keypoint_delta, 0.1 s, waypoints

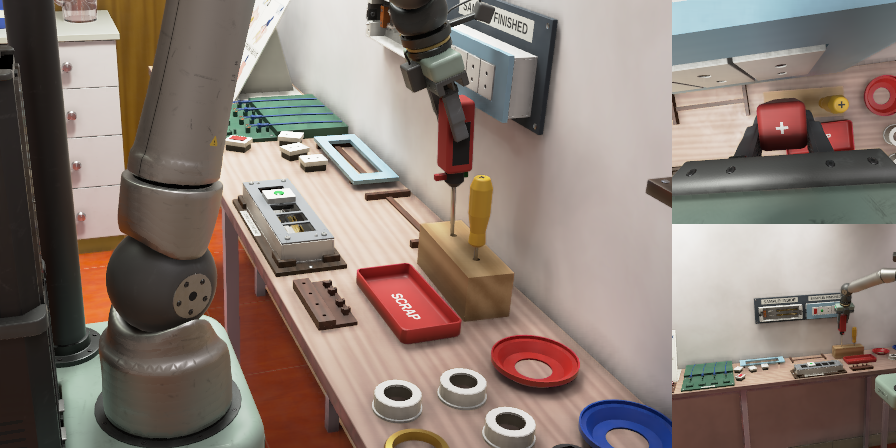R 181 375 1216, 35 93 9, 28 -1 -96, 42. Base. Camera 619, 1 40 92, 100 -3 0

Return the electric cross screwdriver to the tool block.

R508532502507499489500499514 B500500500
